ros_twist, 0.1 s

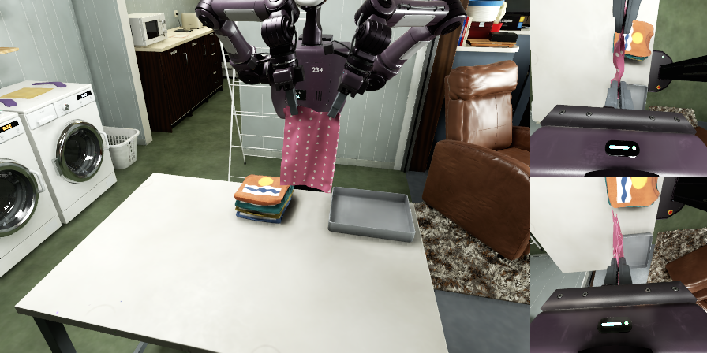R 474 5 1191, 0 23 -97, -100 1 0, 3. L 473 111 1191, -1 -38 -93, -100 0 1, 4. Base. Camera 1382 133 1513, -84 -20 -51, -22 97 -1

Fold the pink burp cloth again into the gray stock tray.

right_twist: {linear: {x: 0.000, y: 0.000, z: 0.000}, angular: {x: 0.00, y: 0.00, z: 0.00}}
right_gripper: {position: 0.003}
left_twist: {linear: {x: 0.000, y: 0.000, z: 0.000}, angular: {x: 0.00, y: 0.00, z: 0.00}}
left_gripper: {position: 0.004}
cmd_vel: {linear: {x: -0.009, y: 0.236}, angular: {z: -0.01}}
